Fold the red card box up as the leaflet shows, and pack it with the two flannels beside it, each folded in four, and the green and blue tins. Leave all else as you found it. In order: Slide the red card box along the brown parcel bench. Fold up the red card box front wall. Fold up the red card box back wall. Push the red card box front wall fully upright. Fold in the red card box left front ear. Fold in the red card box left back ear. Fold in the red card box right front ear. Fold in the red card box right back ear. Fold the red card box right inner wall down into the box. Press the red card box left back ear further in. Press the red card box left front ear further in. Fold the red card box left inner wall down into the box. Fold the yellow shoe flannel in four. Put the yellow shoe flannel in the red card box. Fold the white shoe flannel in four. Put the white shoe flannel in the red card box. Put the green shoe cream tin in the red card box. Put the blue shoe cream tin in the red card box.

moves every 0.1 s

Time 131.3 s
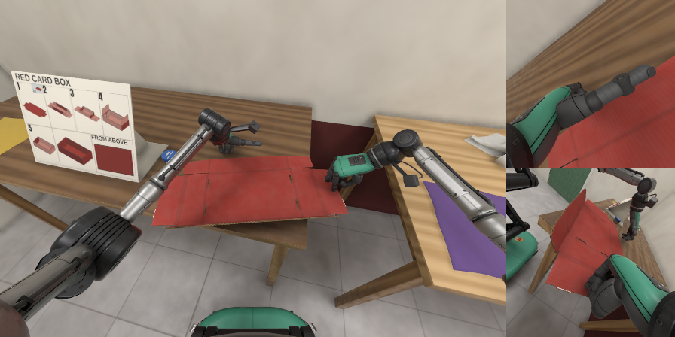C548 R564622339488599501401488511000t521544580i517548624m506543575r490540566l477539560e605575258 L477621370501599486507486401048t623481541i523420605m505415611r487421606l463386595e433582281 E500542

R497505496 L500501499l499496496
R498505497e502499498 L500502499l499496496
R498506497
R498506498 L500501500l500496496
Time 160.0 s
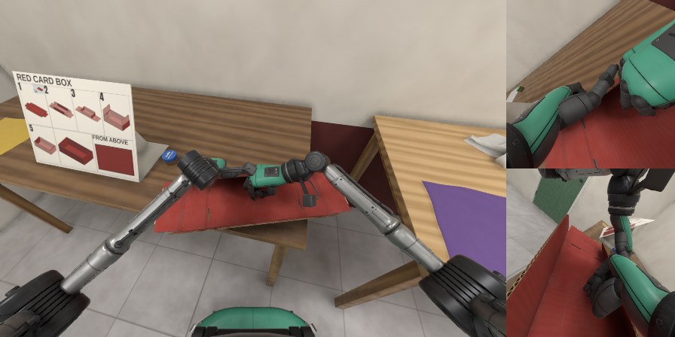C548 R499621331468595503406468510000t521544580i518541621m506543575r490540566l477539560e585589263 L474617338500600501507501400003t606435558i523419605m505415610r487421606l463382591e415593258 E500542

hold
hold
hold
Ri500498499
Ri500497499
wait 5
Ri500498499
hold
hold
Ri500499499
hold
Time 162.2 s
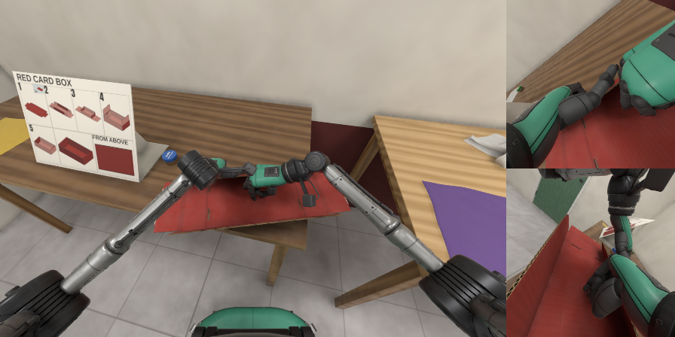C548 R499621331468595503406468510000t521544580i519541621m506543575r490540566l477539560e585589263 L474617338500600501507501400003t606435558i523419605m505415610r487421606l463382591e415593258 E500542

L500507499
L500507499
L500508499
L500508499
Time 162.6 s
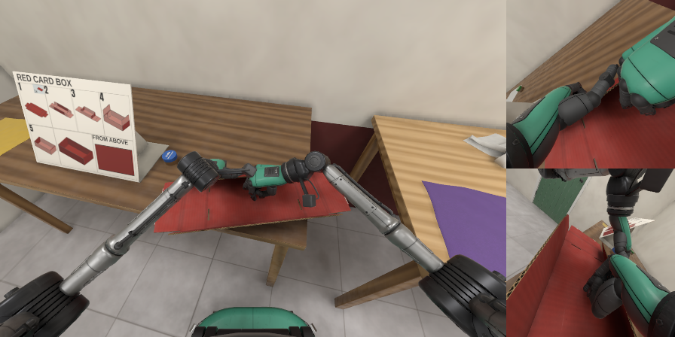C548 R499621331468595503406468510000t521544580i518541622m506543575r490540566l477539560e585589263 L474617338500600502507502400003t606435558i523419605m505415610r487421606l463382591e415593258 E500542

Ri500498499 L500501502500500500500
L500500502499500500500
Ri500499499
hold
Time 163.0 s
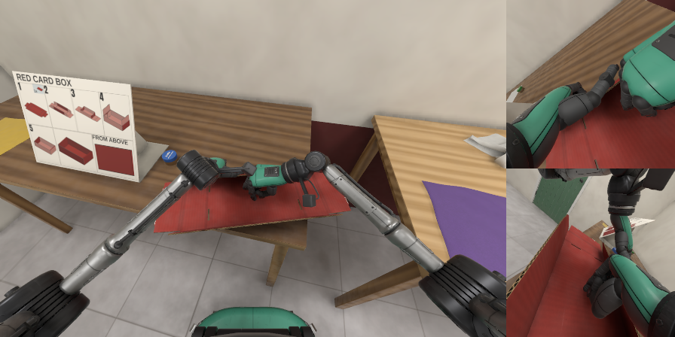C548 R499621331468595503406468510000t521544580i519541621m506543575r490540566l477539560e585589263 L474617339500600502506502400003t606435558i523419605m505415611r487421606l463382591e415593258 E500542

Ri499500500
hold
Ri500499500
L500502505496499500500
L500500511494499500500
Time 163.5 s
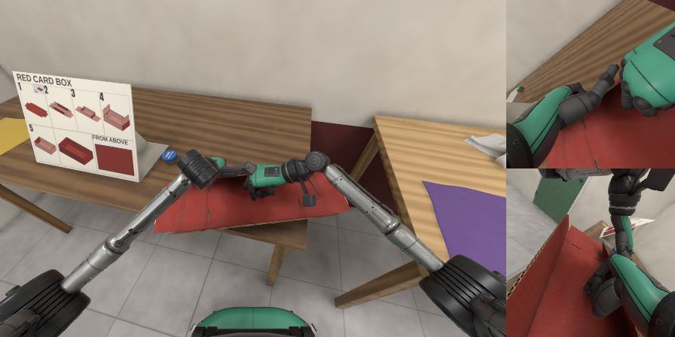C548 R499621331468595503406468510000t521544580i518541622m506543575r490540566l477539560e585589263 L474616339500600500507500400003t606435558i523419605m505416610r487421606l463382591e416593259 E500542

L499498517493499500500
Ri499500500 L499496521493500500500
Ri499501500 L499496523493500500500
L499499525493500500500
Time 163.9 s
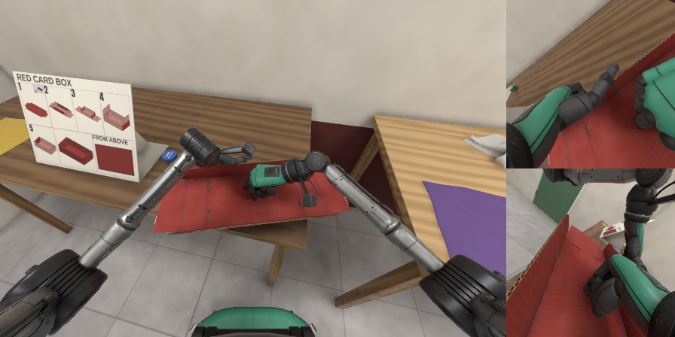C548 R499621331468595503406468510000t521544580i518541622m506543575r490540566l477539560e585589263 L473614347500599490508490401003t606435558i523419605m505416610r487421606l463382591e421590267 E500542

Ri499502500 L498503525494500500500
Ri499502501 L498507523
L499510519499500499500
Ri499501501 L499511515
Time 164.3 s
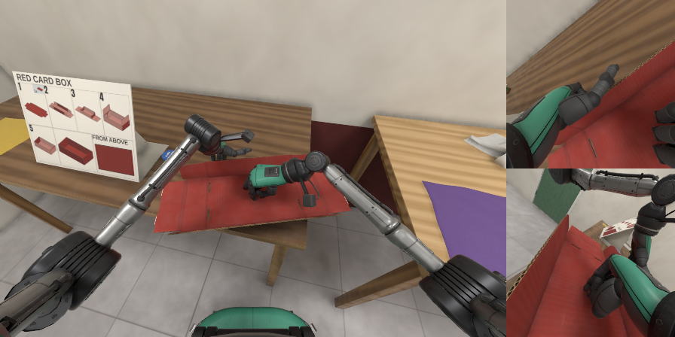C548 R499621331468595503406468510000t521544580i518541622m506543575r490540566l477539560e585589263 L473616355500599484507484402003t606435558i523420605m505416610r487422606l463382591e425587273 E500542

L500508510
Ri499502500 L500504505
Ri499501500
Ri498503501
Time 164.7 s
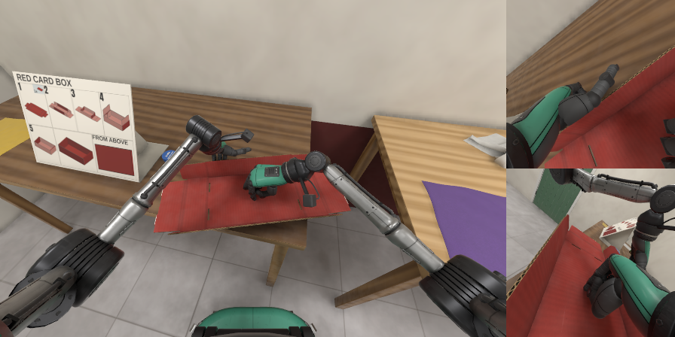C548 R499621331468595503406468510000t521544580i518542622m506543575r490540566l477539560e585589263 L473618358501599484507484402002t606435558i523420605m505416610r487422606l463382591e426587274 E500542

hold
hold
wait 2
L500502503
hold
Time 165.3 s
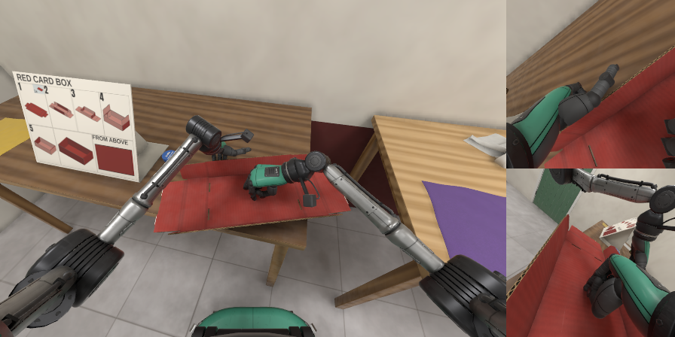C548 R499621331468595503406468510000t521544580i518542622m506543575r490540566l477539560e585589263 L473619358501599484507484402002t606435558i523420605m505416610r487422606l463382591e426587274 E500542

L500502503
hold
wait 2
R502509500 L499489505
R502503500i498503501 L498477507
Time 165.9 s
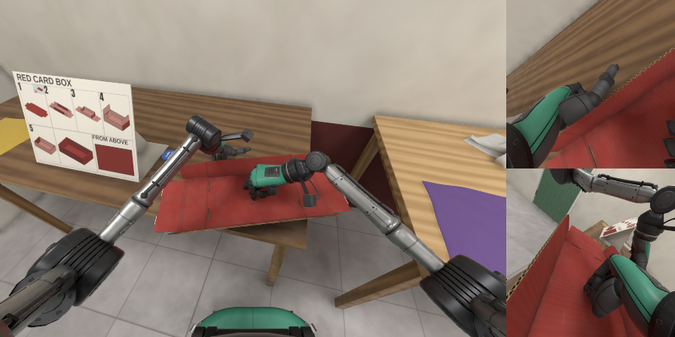C548 R499621331469595503406469510000t521544580i518543622m506543575r490540566l477539560e585589263 L472617358501599484507484402002t606435558i523420605m505416610r487422606l463382591e426587275 E500542

R501500502500499500500 L497470506501501500500
R501498504500499502500 L497469501503502500500
R501498507501498504500i499501500 L495469494506505500500
R502499511501497505500i499502501 L494472488509507500500
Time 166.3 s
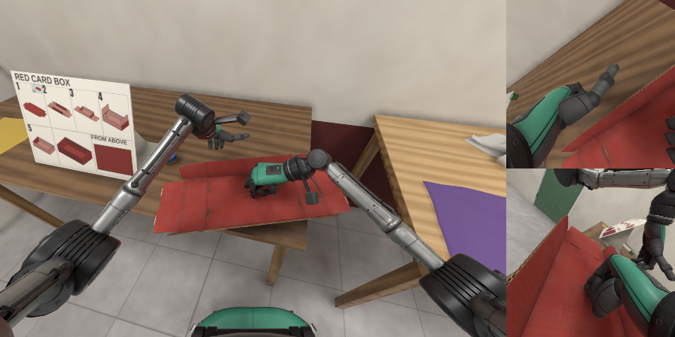C548 R500620331467594502406467509000t521544580i518545623m506543575r490540566l477539560e585589262 L471605359501599488505488401002t606435558i523420605m505416610r487422606l463382591e423584275 E500542

R504499515500498505500i499503501 L494479485509507500500
R504500515500498504500 L495485485507506500500
R502500509 L497492490504504500500
hold
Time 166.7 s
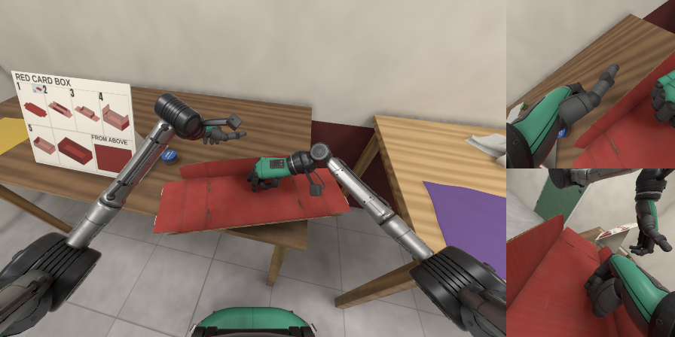C548 R501620337461592501408461505000t521544580i517547624m506543575r490540566l477539560e582588266 L469596353500600500495500400002t606435558i523420605m505416610r487422606l463382591e417585271 E500542

hold
hold
hold
hold
L499500499e497498501
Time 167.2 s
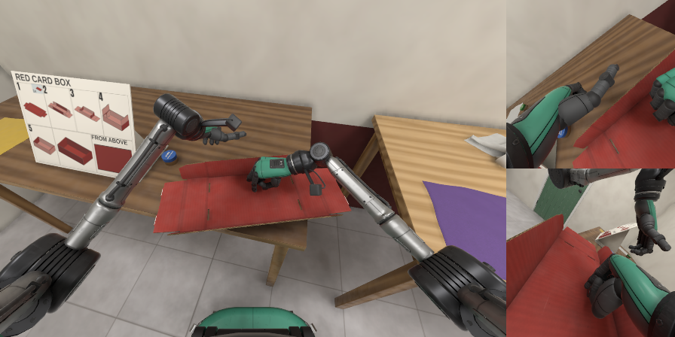C548 R501620338461592502408461505000t521544580i517548624m506543575r490540566l477539560e582588266 L469596353500600500495500400002t606435558i523420605m505416610r487422606l463382591e417585271 E500542

L499499498e497498501
Le499499500
hold
hold
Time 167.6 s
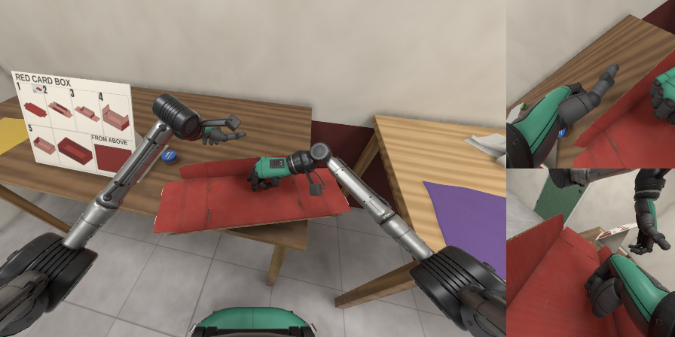C548 R501620338461592502408461505000t521544580i517548624m506543575r490540566l477539560e582588266 L468596353500600500495500400002t606435558i523420605m505416610r487422606l463382591e416585271 E500542

R500501500
R501506500
R503511499
R504515499i499504501
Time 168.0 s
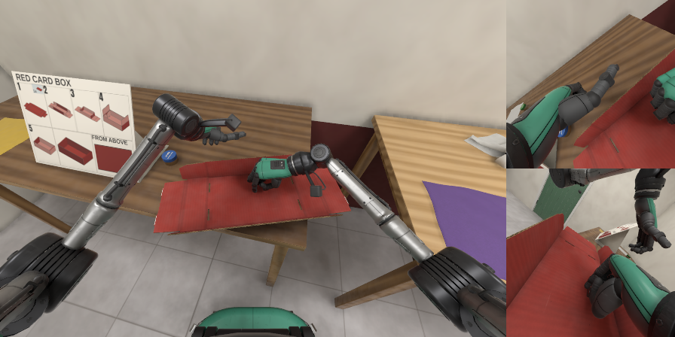C548 R501621338460592502409460505000t521544580i517549625m506543575r490540566l477539560e582589266 L469596353500600500495500400002t606435558i523420605m505416610r487422606l463382591e416585271 E500542

R505517499i499503501
R503516499i500498500
R501514500i501495499 L500502503
R500512500i501494498
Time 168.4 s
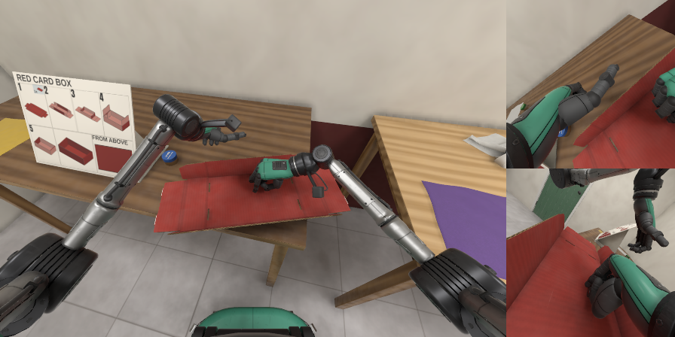C548 R502621338459591502409459505000t521544580i516552626m506543575r490540566l477539560e582589266 L468596353500600501495500400002t606435558i523420605m505416610r487422606l463382591e416585271 E500542

hold
R500511499i501494498
Ri501492497
Ri501491497
hold
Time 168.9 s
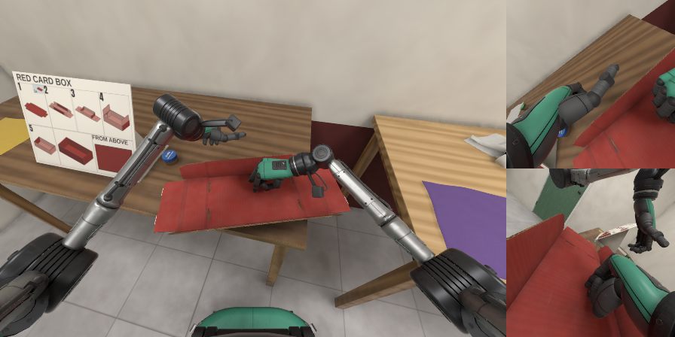C548 R502621338459591502409459505000t521544580i517551625m506543575r490540566l477539560e582589265 L469596353500600500495500400002t606435558i523420605m505416610r487422606l463382591e416585271 E500542

Ri501494498
Ri501492497
Lt500499500l499498498
Lt499498502i500493504m500496503r500499500
Lt486485510i501472509m499479509r500490505
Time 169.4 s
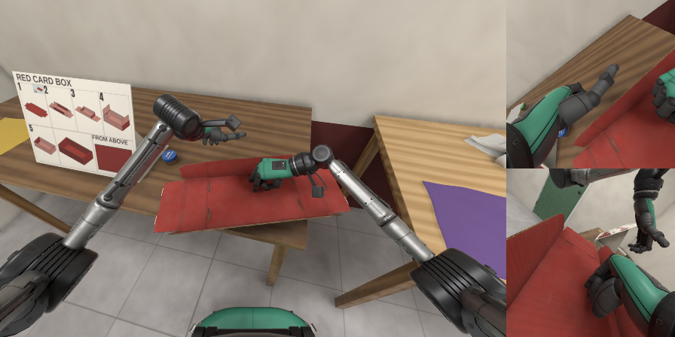C548 R502621338459591502409459505000t521544580i517550625m506543575r490540566l477539560e582589265 L469596353500600501495501400003t606434559i523418606m505415611r487421606l462380590e416585271 E500542

Lt469470511i502454503m499458508r498468509l499498498
Lt460468511i503451488m499444492r497448499l499498497
Ri502491497 Lt466477506i502468484m500458485r497453490l498496495
Lt482490503i501485488m500480488r498472486
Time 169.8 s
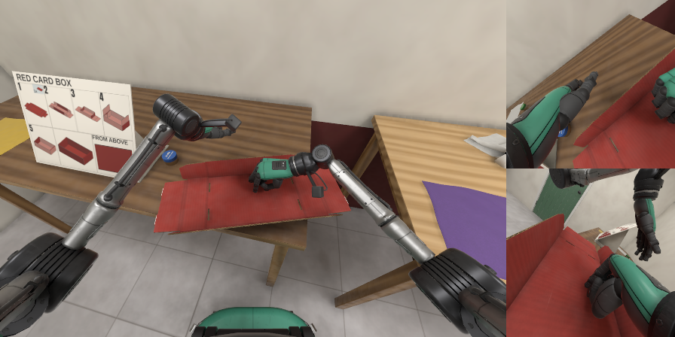C548 R502621338459591502409459505000t521544580i517550625m506543575r490540566l477539560e582589265 L469596353500600500495500400025t572404571i526366605m504362614r484376612l461379588e416585271 E500542

Ri502490496 Lt492496502i500498498m500493493r499489491l499499498
Lt499503505i497512511m500503503r499496496
Ri501489496 Lt497515512i491539526m499544520r500521514l501510510
Lt489528514i491569527m500590505r503568517l505540519
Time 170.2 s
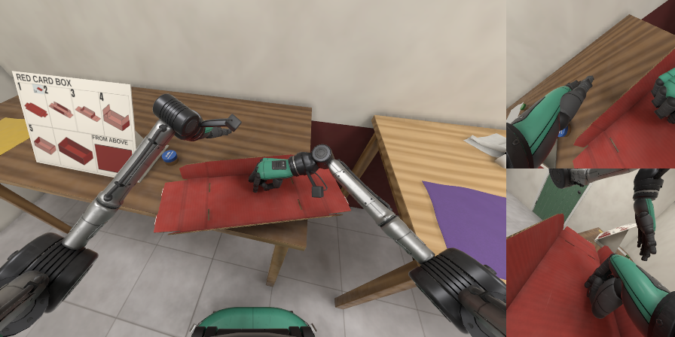C548 R502621338459591502409459505000t521544580i517550625m506543575r490540566l477539560e582589265 L469596353500600501495501400019t559403580i522374612m504364616r483364605l460380588e416585271 E500542

Lt476539508i496578512m502593465r507594483l514574502
Ri502489496 Lt468541495i499551501m503555454r507571450l516570467
Lt477530493i501521497r504530453l506539457
Lt488515495i500504499m500503491
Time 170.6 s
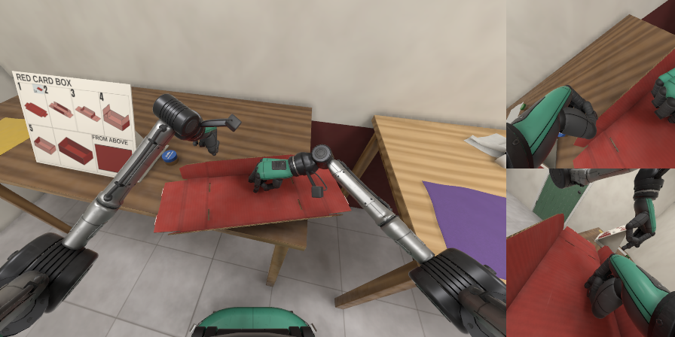C548 R502621338459591502409459505000t521544580i517549625m506543575r490540566l477539560e582589265 L469596353500600500495500400000t528449583i517446626m506456581r490459572l475462569e416585271 E500542

Lt494506498m500501494r500500494
Lt496503498i500505499m500500495r500500498l501499497
L501501496500504500500
L501501491501508499500
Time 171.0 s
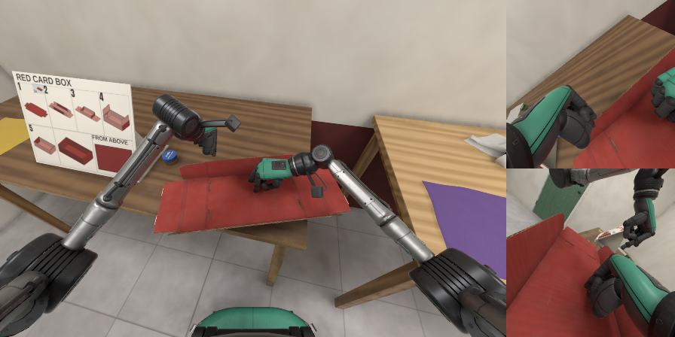C548 R502621338459591502409459505000t521544580i517549625m506543575r490540566l477539560e582589265 L469596353500600501494501400000t521455581i517450625m506457575r490460566l477461560e416585270 E500542

L501500488501509499500
L502500487501510499500
L503501486502512499500
L502501484502513499500
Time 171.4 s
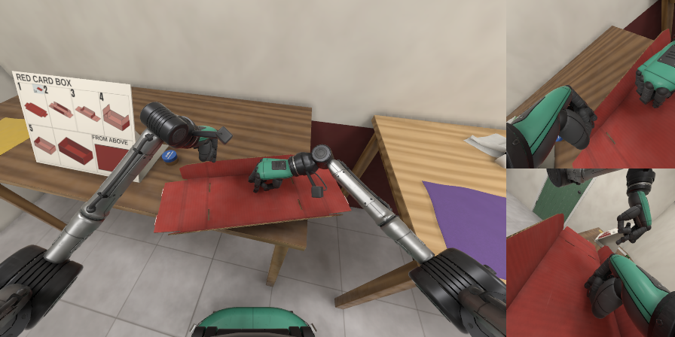C548 R502621338459591502409459505000t521544580i517549625m506543575r490540566l477539560e582589265 L470596346501600503477503403000t521456580i517453624m506457574r490460566l478461560e411586265 E500542

L503501482501514499500
L503501481501514498500
L503501480502514498500
L504501478502515499500
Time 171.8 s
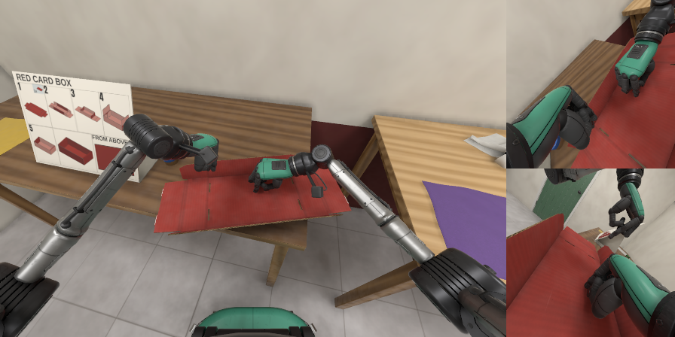C548 R502621338459591502409459505000t521544580i517548625m506543575r490540566l477539560e582589265 L471597337504600506457507410000t521456580i517453624m506457574r490460566l478461560e404586259 E500542

L505501477502516499500
L505502476502516498500
L505502475502516498500
L505502475502516498500
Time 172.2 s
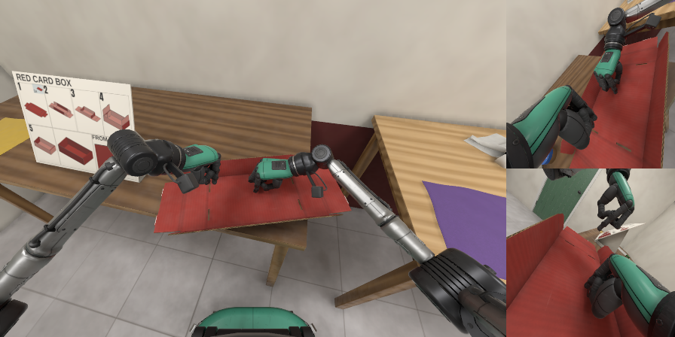C548 R502621338459591502409459505000t521544580i517548625m506543575r490540566l477539560e582589265 L473597326507599508437511423000t521456580i517453624m506457574r490460566l478461560e398585251 E500542

L505502475502517499500
L505503474501516499500
L506503472501516498500
L506503471501516498500
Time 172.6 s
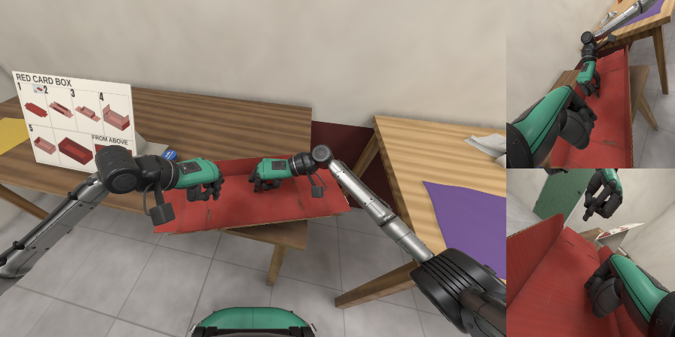C548 R502621338459591502409459505000t521544580i517548625m506543575r490540566l477539560e582589265 L475598316511599509422514439000t521456580i517453624m506457574r490460566l478461560e392581244 E500542

L507504470500515499500
L508505469500514499500
L508507472500514498500
L506508478500513498500
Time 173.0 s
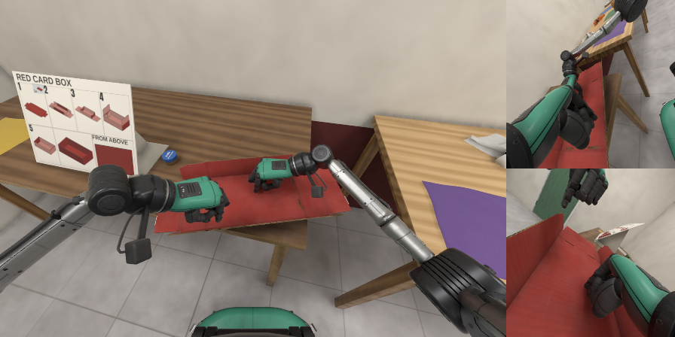C548 R502621338459591502409459505000t521544580i517548625m506543575r490540566l477539560e582589265 L478600302514599508411516458000t521456580i517453624m506457574r490460566l478461560e387578238 E500542

L504511486500510499500
L502514492500507500500
L502521496499504500500
L501526499
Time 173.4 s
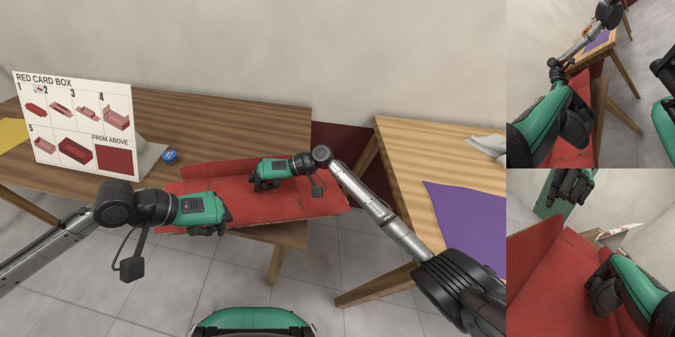C548 R502621338459591502409459505000t521544580i517548625m506543575r490540566l477539560e582589265 L480606296516599506406517471000t521456580i517453624m506457574r490460566l478461560e386577235 E500542

L501518500
L500507501
L500501501
Ri501491497
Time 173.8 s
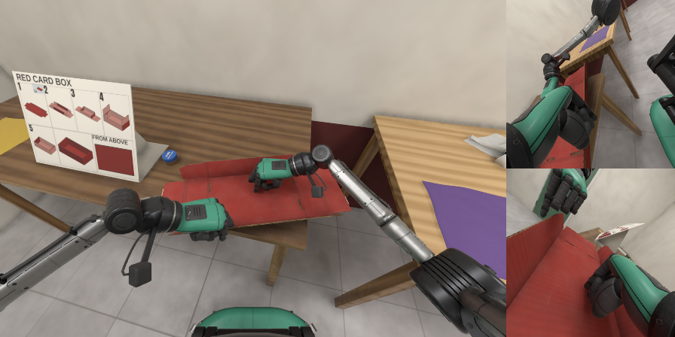C548 R502621338459591502409459505000t521544580i517548625m506543575r490540566l477539560e582589265 L480611296517598505406517471000t521456580i517453624m506457574r490460566l478461560e387578234 E500542

hold
Ri501492497
Ri502491496 L501500502
hold
L501500502
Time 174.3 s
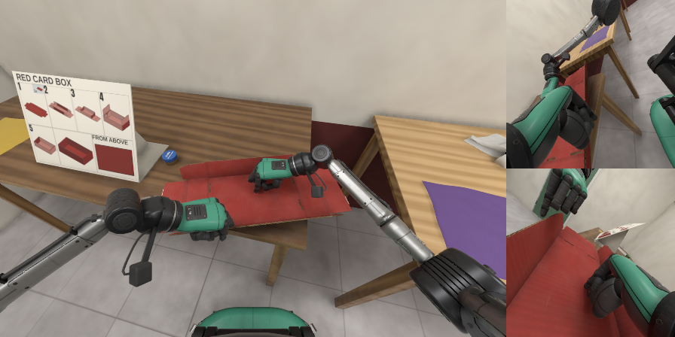C548 R502621338459591502409459505000t521544580i518547624m506543575r490540566l477539560e582589265 L480611296516598505406517471000t521456580i517453624m506457574r490460566l478461560e387578234 E500542

hold
hold
Ri501492496 L500498506
L500497511
R503511499i500494497 L500497514
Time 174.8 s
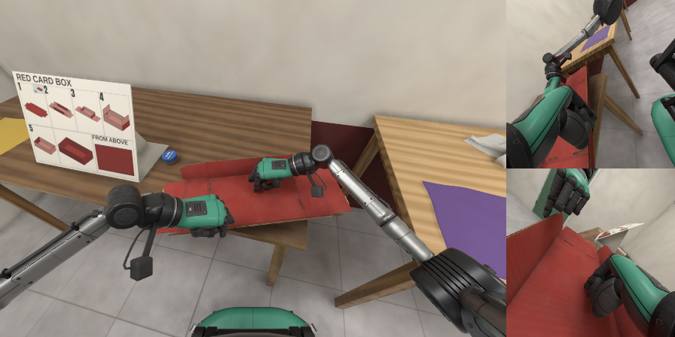C548 R502621338459591502409459505000t521544580i518548625m506543575r490540566l477539560e582589266 L480610298516598505406517471000t521456580i517453624m506457574r490460566l478461560e388579236 E500542

Ri501491496 L500498516
L498498518
L497498519
Ri501490496 L497499519i500498501
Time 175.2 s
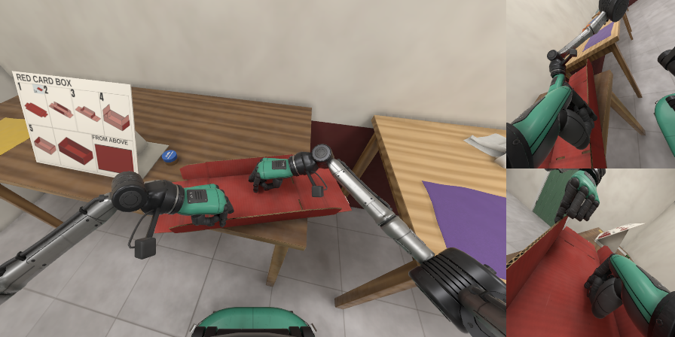C548 R502621338459591502409459505000t521544580i518548624m506543575r490540566l477539560e582589266 L479609305516599505406517471000t521456580i517454624m506457574r490460566l478461560e390580240 E500542

L497500519
L498501519i499497501
Ri502490496 L498502518
L498503516
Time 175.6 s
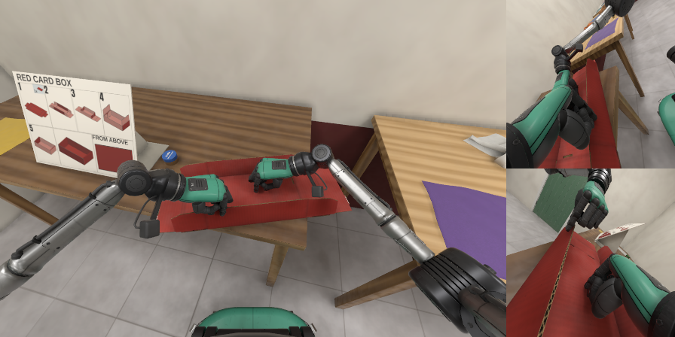C548 R502621338459591502409459505000t521544580i517547624m506543575r490540566l477539560e582589266 L478609312516599505406517471000t521456580i517453624m506457574r490460566l478461560e392582245 E500542

Ri501491496 L499505513
Ri501492497 L500503508
Ri501492497 L500501504
hold
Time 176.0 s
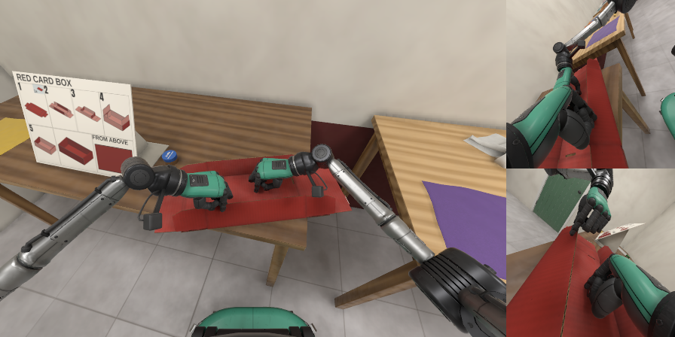C548 R502621338460591502409459505000t521544580i517547624m506543575r490540566l477539560e582589266 L478610315516599505406517471000t521456580i517453624m506457574r490460566l478461560e393582246 E500542

Li499497501
Ri501493497
L499502503
Ri501493497 L499503505
R502511499i501492497 L499504505
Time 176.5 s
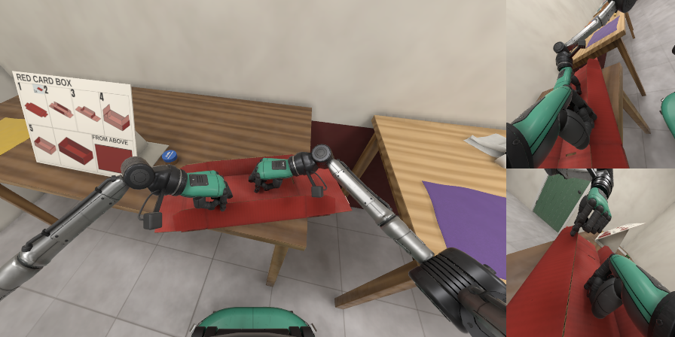C548 R502621338460591502409460505000t521544580i517546624m506543575r490540566l477539560e582589266 L478611316517598505406517471000t521456580i517452625m506457574r490460566l478461560e394582247 E500542

L499504505
Ri501493497 L499504505
Ri500494498 L500504505
Ri500495498 L500504505
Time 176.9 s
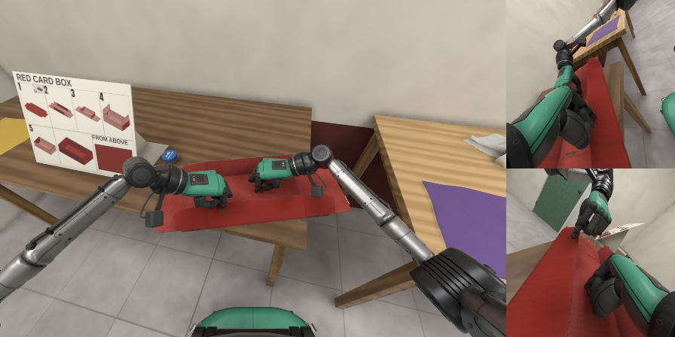C548 R502621338460591502409459505000t521544580i517546624m506543575r490540566l477539560e582589266 L477612317517598505406517471000t521456580i517452625m506457574r490460566l478461560e394583247 E500542

L499504505
L500500501500500500500
Ri500495498
hold
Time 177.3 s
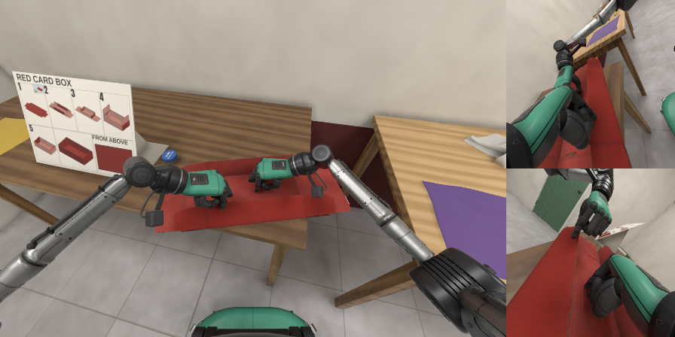C548 R502621338460591502409460505000t521544580i517547624m506543575r490540566l477539560e582589266 L478612317517598505406518471000t521456580i517452624m506457574r490460566l478461560e394583247 E500542

hold
hold
Ri500496498
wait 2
Ri500497498 L499501502
Ri500497499
Ri500498499
Ri499498499
Ri499499499
Ri499500499
hold
Ri499501500
hold
Ri499502500
Ri498502500
Ri498503500
Ri498504501
hold
Ri498504501
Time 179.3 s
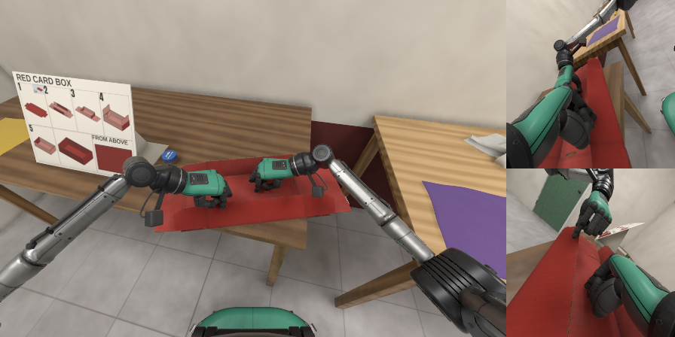C548 R502621338460592502409460505000t521544580i517549625m506543575r490540566l477539560e582589266 L477612317517598505406517471000t521456580i517452625m506457574r490460566l478461560e394583247 E500542

Ri498504501
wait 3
Ri498504500
hold
Ri498504501
Ri498504500
L500502502
Ri498505501
R499511499i498504500
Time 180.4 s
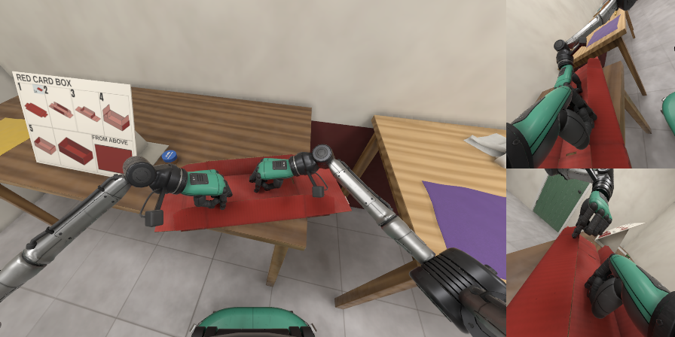C548 R502621338460592502409460505000t521544580i517549625m506543575r490540566l477539560e582589266 L477612317517598505406517471000t521456580i517452624m506457574r490460566l478461560e394583247 E500542

Ri498505501
hold
hold
Ri498506501
hold
hold
Ri497507501
hold
hold
hold
Ri497507501
Li499497501
hold
Ri497508501
hold
hold
Li499496501
hold
Ri497508501
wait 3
Ri497508501 Li499495502
hold
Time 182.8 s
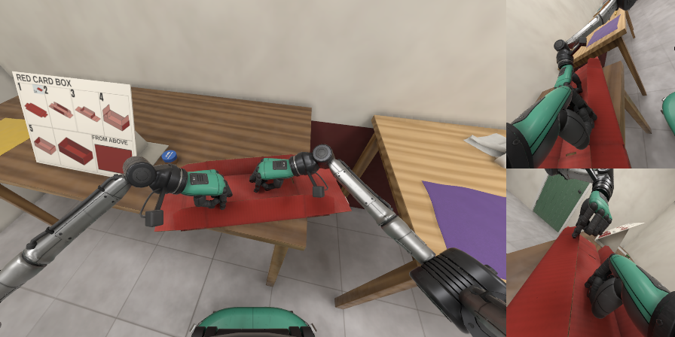C548 R503621338460592502409460505000t521544580i517550625m506543575r490540566l477539560e582589266 L477612317517598505406517471000t521456580i517452625m506457574r490460566l478461560e394583247 E500542

hold
Li500497501
hold
Ri497508501
hold
Li499498501
hold
Li499497501
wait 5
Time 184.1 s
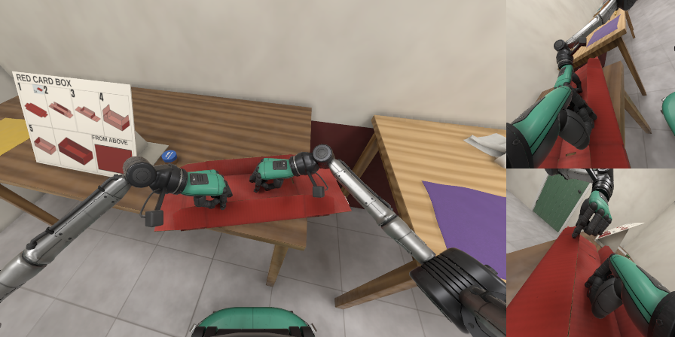C548 R503621338460592502409460505000t521544580i517551625m506543575r490540566l477539560e582589266 L477612317517598505406517471000t521456580i517452625m506457574r490460566l478461560e394583247 E500542

hold
hold
Li499497501
Ri498507501
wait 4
Li499498501
Ri498507501
Ri498507501
Li500499500
hold
hold
Ri498506501
hold
hold
hold
Li499500500
Li500501500
Li500502499
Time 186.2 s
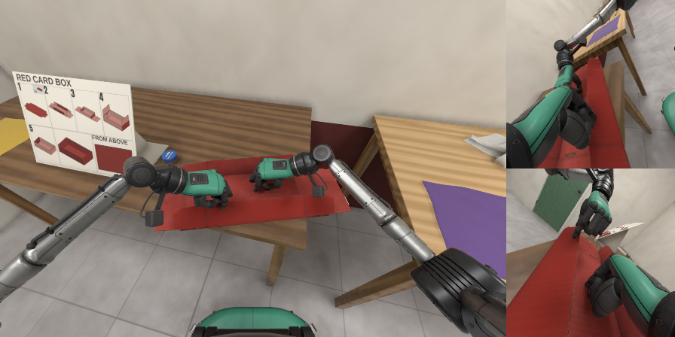C548 R503621338460592502409460505000t521544580i517551625m506543575r490540566l477539560e582589266 L477612317517598505406518471000t521456580i517452624m506457574r490460566l478461560e394583247 E500542

Ri498505501 Li500504499
hold
Li500504498
Li500501499
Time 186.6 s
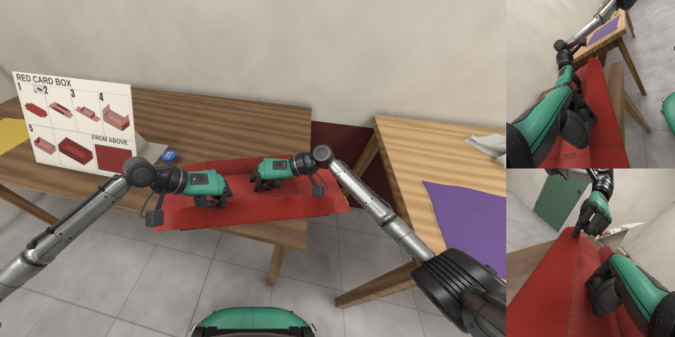C548 R502621338460591502409460505000t521544580i517551626m506543575r490540566l477539560e582589266 L477612317517598505406517471000t521456580i518457623m506457574r490460566l478461560e394583247 E500542

Li500501499
Li500499500
Ri499504500
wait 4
Ri499503500 Li499500500
Li500501500
hold
Li500503499
